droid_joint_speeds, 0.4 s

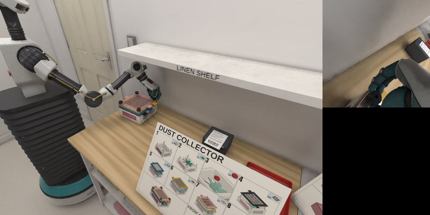R joints 37 28 85 -4 -94 49, 542 -505 114, 0 0 -100, 49 -87 0, 19, tips 19 33 123, 24 63 125, 7 70 126, -10 42 56, -22 42 51. Torso joints 291. Base. Camera -52 -1222 647, 56 61 -55, 73 -68 -1

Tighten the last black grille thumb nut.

[0.01, -0.01, -0.01, -0.01, 0.00, 0.00, 0.69, -0.007, -0.015, 0.003, -0.001, 0.017, 0.000, 0.000, 0.003, -0.001, 0.002, -0.006, 0.012, -0.002, 0.000, 0.007, 0.000, 0.000, 0.000, 0.000]
